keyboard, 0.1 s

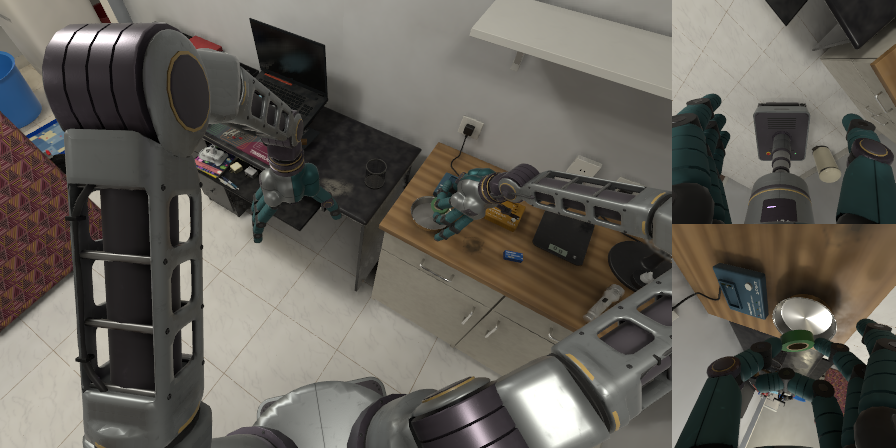R 379 978 752, -22 83 50, -47 36 -80, 55, tips 0 -18 232, 37 130 229, 0 65 235, -37 -30 182. L -117 872 595, 0 100 0, 98 0 20, 202, tips 0 120 232, 37 -117 234, 0 -117 234, -37 -117 234. Camera 1910, 0 83 55, 100 0 0

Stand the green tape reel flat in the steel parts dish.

R> a3 f7 w4 k3 e3 j4 x14
